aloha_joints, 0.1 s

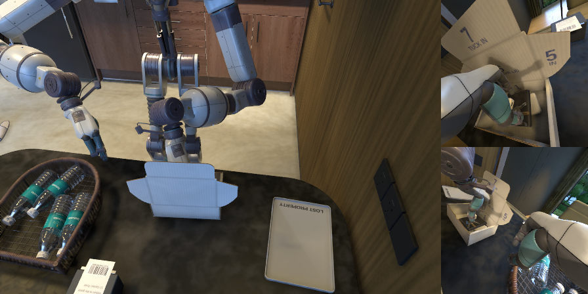R joints 57 60 -69 126 30 -45 51, 564 -109 178, 11 22 -97, 87 45 20, 11, tips 21 36 153, 23 80 155, 8 54 93. L joints 29 23 -33 115 -5 -97 63, 612 153 93, 0 0 -100, -87 -50 0, 33, tips 21 -22 153, 21 -98 155, 9 -54 93. Torso joints 538. Base. Camera 1261 335 910, -72 -5 -70, -7 100 0
[0.504, 0.408, -0.575, 1.999, -0.085, -1.695, 1.092, 0.28, 0.021, -0.022, 0.153, 0.021, -0.098, 0.155, 0.009, -0.054, 0.093, 0.995, 1.041, -1.212, 2.207, 0.522, -0.777, 0.896, 0.09, 0.021, 0.036, 0.153, 0.023, 0.080, 0.155, 0.008, 0.054, 0.093, 0.538, 0.000, 0.000, 0.000]

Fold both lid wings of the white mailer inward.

[0.499, 0.484, -0.522, 2.073, 0.049, -1.656, 1.016, 0.27, 0.021, -0.022, 0.153, 0.022, -0.094, 0.155, 0.009, -0.054, 0.093, 0.931, 1.010, -1.151, 2.178, 0.469, -0.752, 1.043, 0.09, 0.021, 0.036, 0.153, 0.023, 0.081, 0.155, 0.008, 0.054, 0.093, 0.538, 0.000, 0.000, 0.000]
